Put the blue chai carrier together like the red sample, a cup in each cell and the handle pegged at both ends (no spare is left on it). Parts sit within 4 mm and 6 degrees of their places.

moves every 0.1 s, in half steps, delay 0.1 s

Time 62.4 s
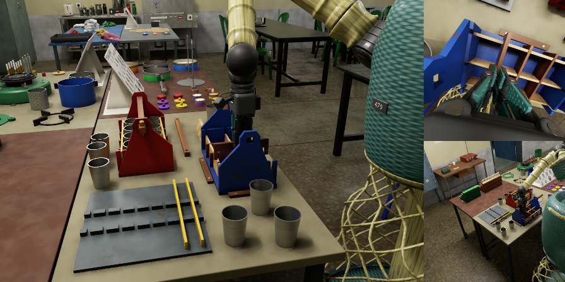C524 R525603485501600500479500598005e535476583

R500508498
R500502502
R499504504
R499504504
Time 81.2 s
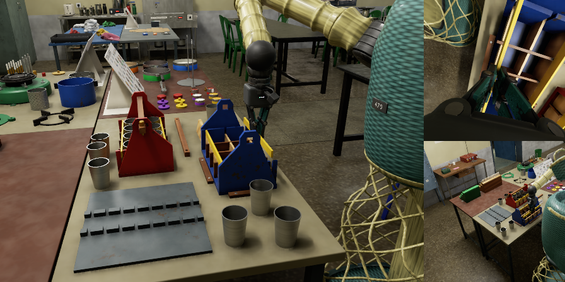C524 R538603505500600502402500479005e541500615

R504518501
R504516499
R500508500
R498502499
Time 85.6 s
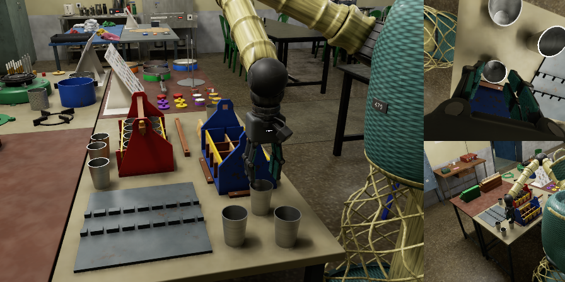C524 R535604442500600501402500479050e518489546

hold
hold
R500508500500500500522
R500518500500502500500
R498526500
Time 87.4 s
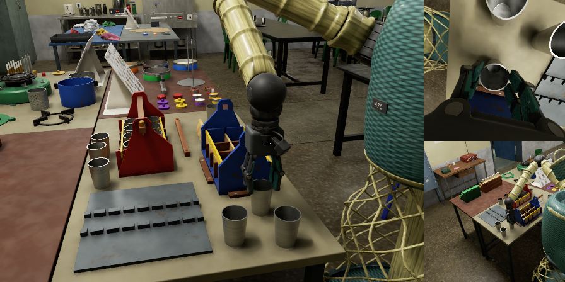C524 R534612442500600501402500481054e516493543

R500452500
R500420502
R501396504
R500382510
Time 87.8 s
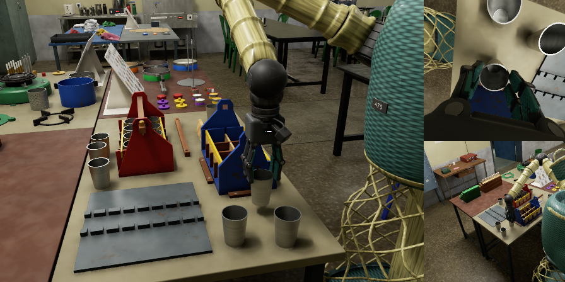C524 R534602442500600501402500481054e519487547

R500378516
R498380527502498500500
R497386540
R496396561
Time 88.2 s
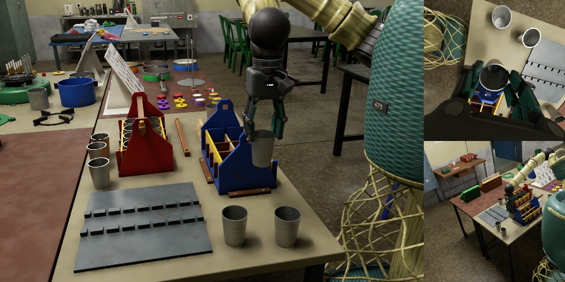C524 R534576446500600501402500480054e527476559

R495410581
R494442602
R493474615e536524623
R493508617
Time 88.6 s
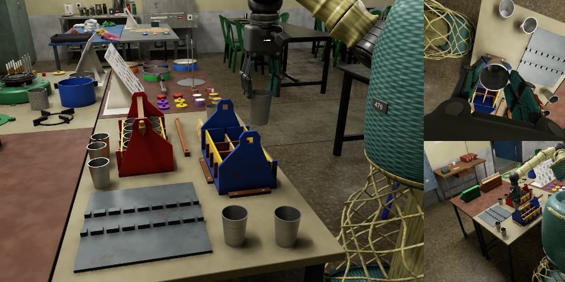C524 R533557463499600501402500480054e537472580

R492538613
R494570594502498500500
R495594573
R497610548
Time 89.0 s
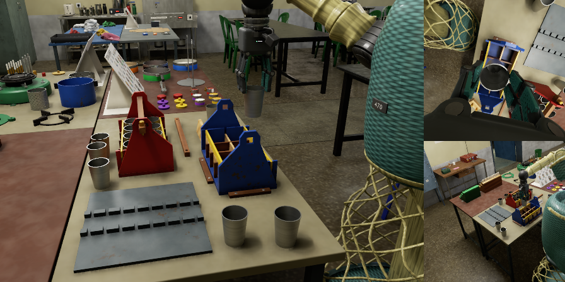C524 R532564487500600501402500479054e543482604

R498616527
R500612510e468550495
R502600501
R500576500
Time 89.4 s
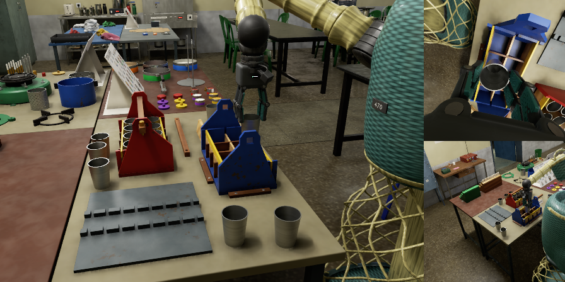C524 R531589494500600502402501479054e539494608

R500550500
R502522500
hold
hold
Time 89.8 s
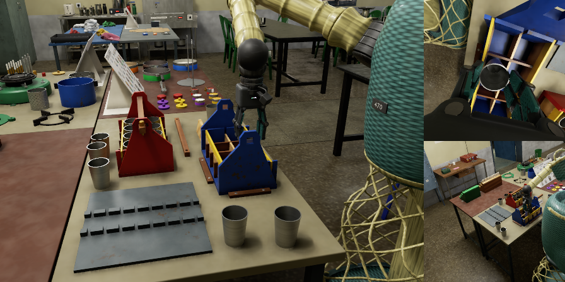C524 R531601495500600501402500479054e535499606

hold
R500516500
R500534500
R500534498
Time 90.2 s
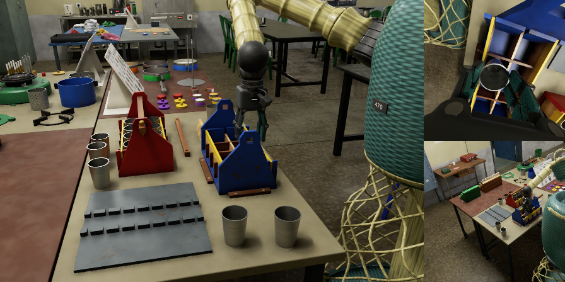C524 R532604495500600501402500479054e534499606

R501524498
R502514500
R500508500
hold
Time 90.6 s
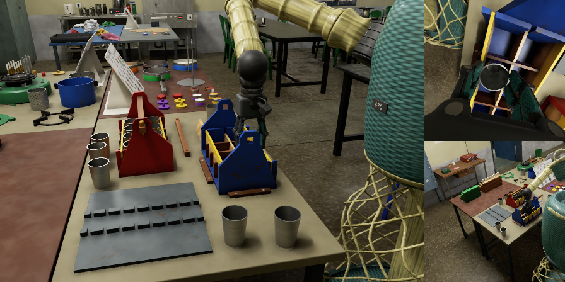C524 R532608495500600501402500479054e532502604

hold
hold
R502498500500500500517
hold
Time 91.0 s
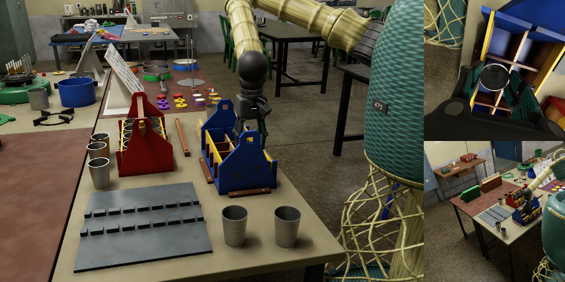C524 R531609495500600501402500479055e532502604

hold
hold
R500496500
R500480500
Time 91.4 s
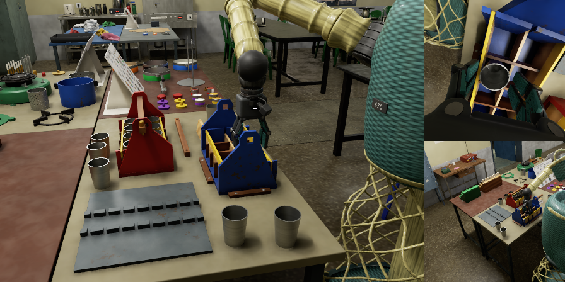C524 R532609495500600501402500479071e532502604

R500460498
R501432498e520476516
R503408495
R504398483
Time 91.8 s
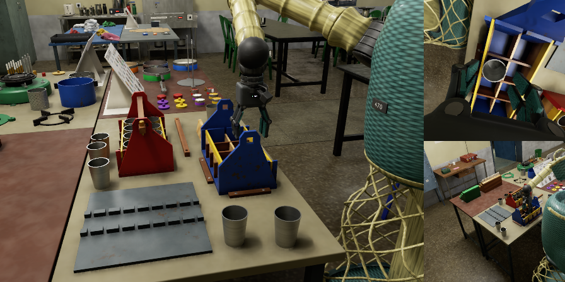C524 R532597495500600501402500479071e535498606

R507400459
R512426423
R516458397
R517484385e457468381
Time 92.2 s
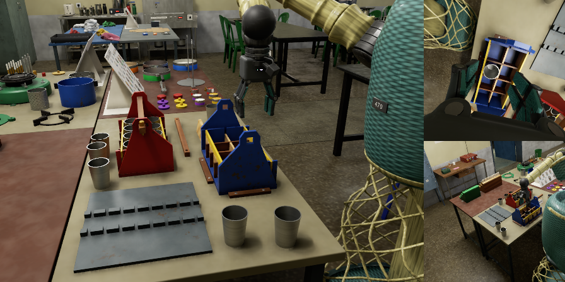C524 R534579483500600501402500479071e537487600

R521496382e456478377
R521500382
R520500380
R521506382
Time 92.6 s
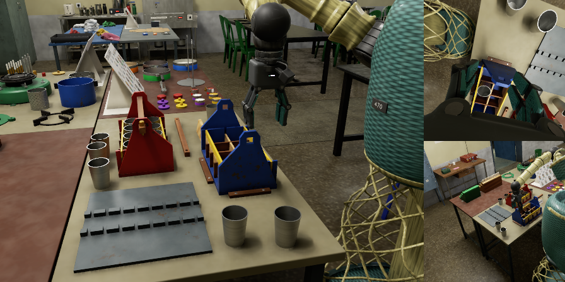C524 R538577457500600502402500479071e528480573

R521510382
R519520384
R520532386
R518552395
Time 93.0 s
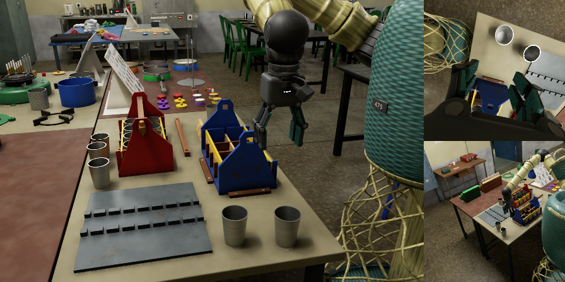C524 R542581432500600502402501479071e524478545

R517568407
R511580434
R507582459
R504566481
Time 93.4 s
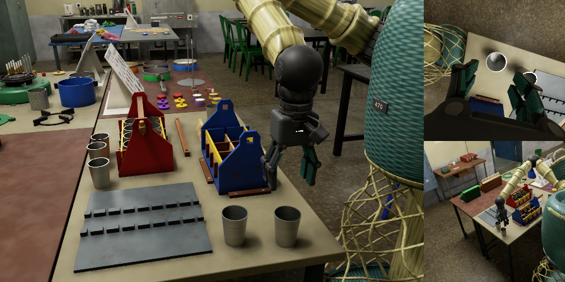C524 R545596414500600503402501479071e521485521

R500546492
R500524498
R502508500
hold
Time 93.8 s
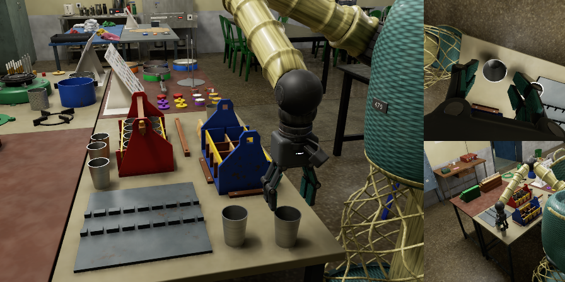C524 R545604413500600502402500479072e519491516

hold
R500518500500502500500
R500536498
R500538498500502500500
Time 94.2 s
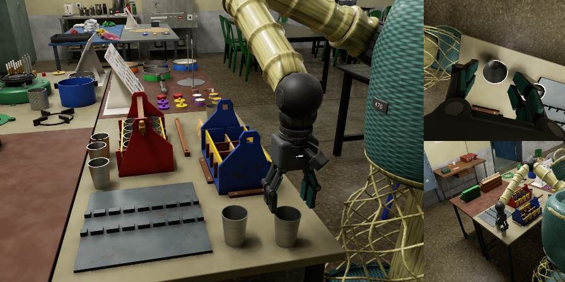C524 R545607413500600501402500480071e519491515

R500532500
R500518502
hold
hold
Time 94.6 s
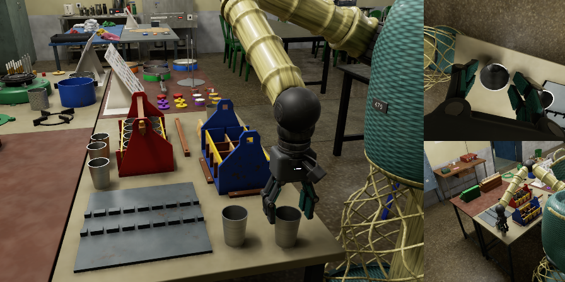C524 R545612413500600501402500480072e518495513

hold
R502500500500500500477
hold
hold
hold
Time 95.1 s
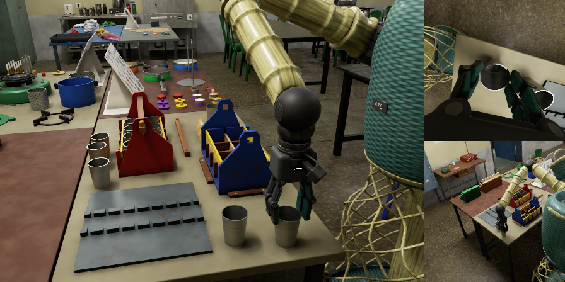C524 R545612413500600501402500480054e518495513

hold
hold
R500488500
R500464500
R499432502
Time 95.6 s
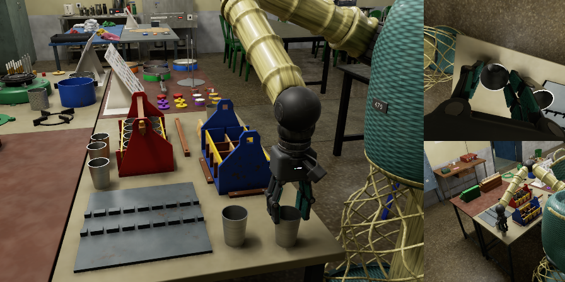C524 R545611413500600501402500480053e518494513

R498402511
R497384523
R495382538
R491390558
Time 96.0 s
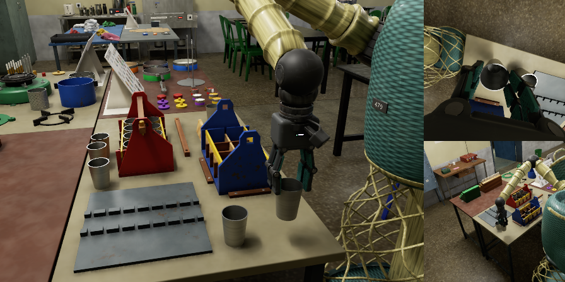C524 R545592415500600501402500480053e521484522

R488402579
R484418596
R483436609502498500500
R481452618
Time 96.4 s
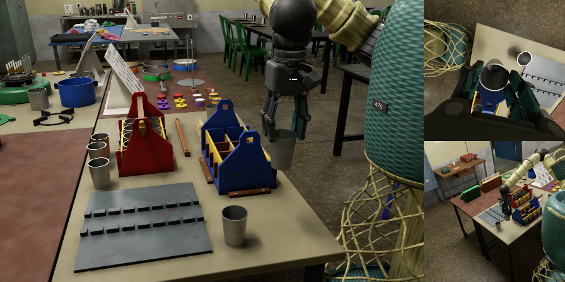C524 R542570432500600501402500480053e526475545

R480462620
R481470624
R481478626
R484508613
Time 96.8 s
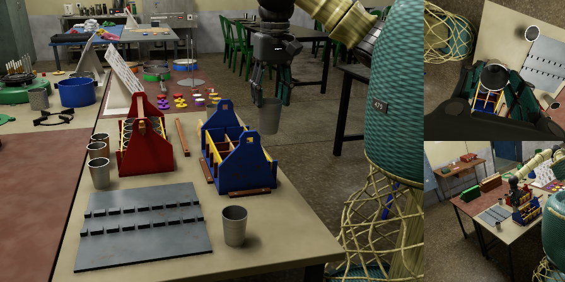C524 R538561458499600501402500479053e532474575

R486556588502500500500e508550584
R488598554
R493622522
R499624504
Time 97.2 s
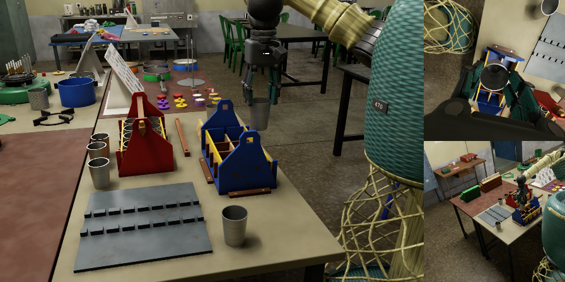C524 R535571477500600501402500479053e535484594

R502614500
R502594500e467548483
R502568500e476536487
R502540500
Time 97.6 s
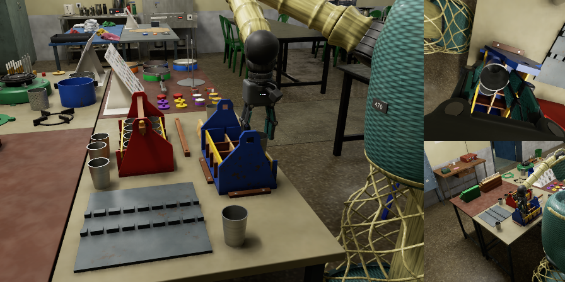C524 R535596478500600502402500479053e527494589

hold
R502500500
hold
hold
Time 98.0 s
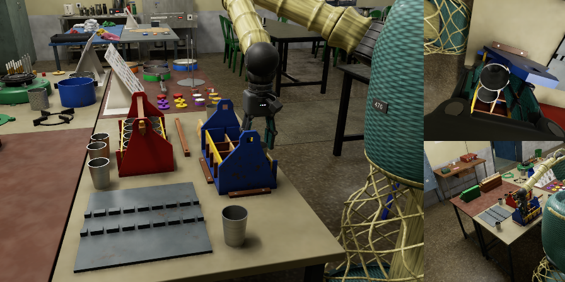C524 R535601478500600501402500479053e526496588

R500518498
R500534498
R498534500
R500524500
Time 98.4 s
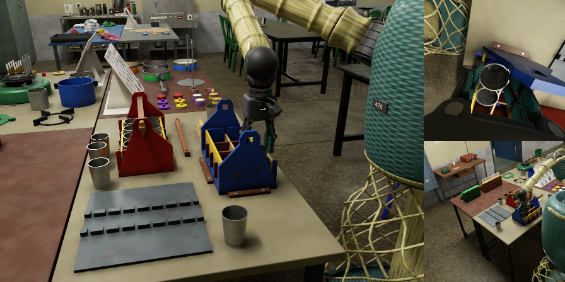C524 R535605478500600501402500479053e524498587

R502514500
R502508500
hold
hold
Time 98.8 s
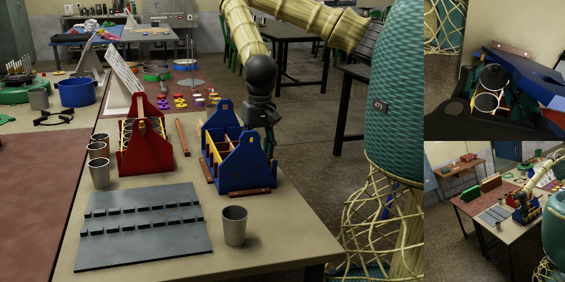C524 R535609478500600501402500479053e523500586

hold
R500500500500500500518
hold
hold
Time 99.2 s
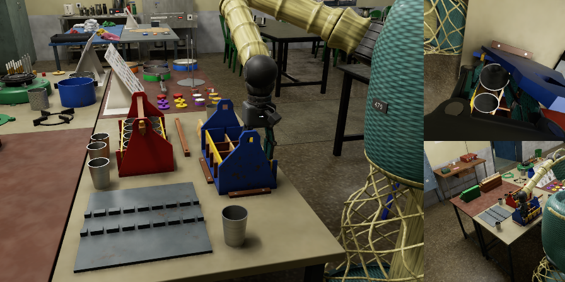C524 R535609478500600501402500479061e523500586

hold
R500488498
R501466498
R502436500
